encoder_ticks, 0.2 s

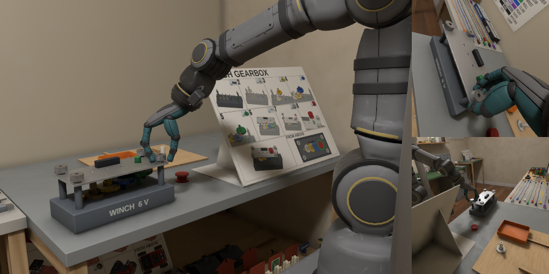R joints -28 -7 -22 118 21 38 -41, 442 91 99, -2 -1 -100, 84 54 -2, 23, tips 13 22 104, 21 57 106, 5 58 105. Torso joints 387. Base. Camera -160 508 290, 73 -65 -20, -67 -75 -1
1728,1966,1796,3394,2290,2481,1586,23,13,22,104,21,57,106,5,58,105,387,0,0,2048

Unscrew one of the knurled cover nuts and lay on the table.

1843,1931,2010,3435,1907,2419,2261,25,13,22,104,21,58,106,5,59,105,387,0,0,2048
